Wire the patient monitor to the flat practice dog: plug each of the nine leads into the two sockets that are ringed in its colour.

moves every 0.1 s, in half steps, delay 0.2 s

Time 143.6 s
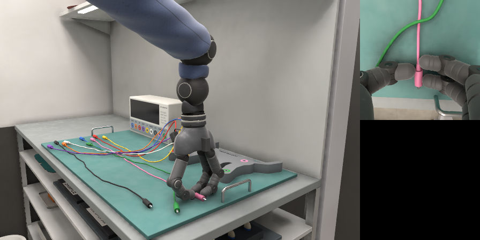C511 R511583418505600494579500561007t500482659i515507660m485514660e448455342

Rt500516491i500489493m500488493
Rt500520488i500485491m500484491
hold
Rt500517490
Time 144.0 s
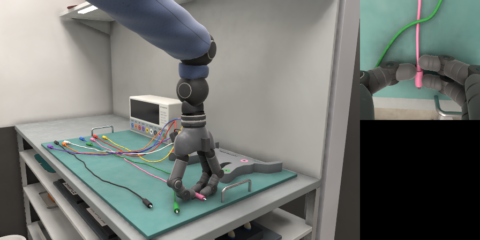C511 R511583418505600494579500561002t500485658i515507659m485513660e448455342

Rt500517489
Ri500484491m500484491
R496500500
R496494500
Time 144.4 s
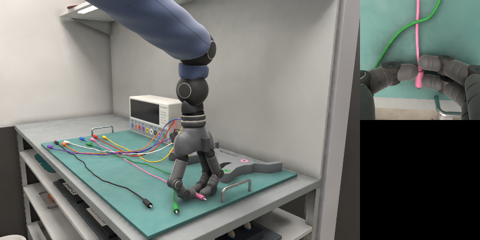C511 R511583418505600494579500561001t500486658i515507659m485513660e448455343

R498486502500500500500
R502468506506504500500t500517490m500485492
R508452512514510500500t500514492i500488493m500487494
R516438520528516500500
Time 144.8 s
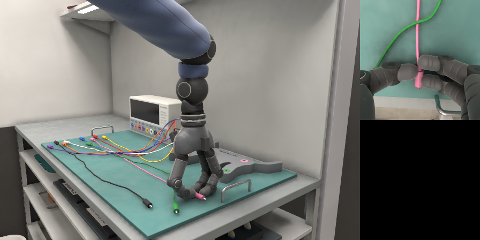C511 R511582418505600494579500561001t500486658i515506660m485513660e448454341

R522432528540522499500i500487493
R531428534550530499500e475516408
R537428543556534499500t500517490i500485492m500486492
R541436549560534499500t500519488i500484490m500484491
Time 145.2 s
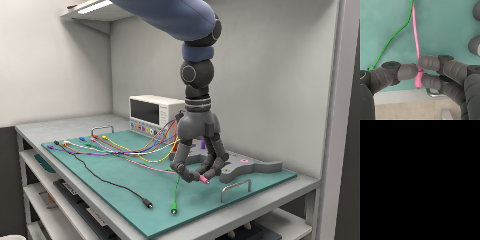C511 R515569423506599515587487548001t500486659i515506660m485512660e445454325

R545450555560534497500t500519487i500483489m500483490
R551468561562536497500t500520487
R555484567562536497500e452606475
R557498569562536497500e450616495
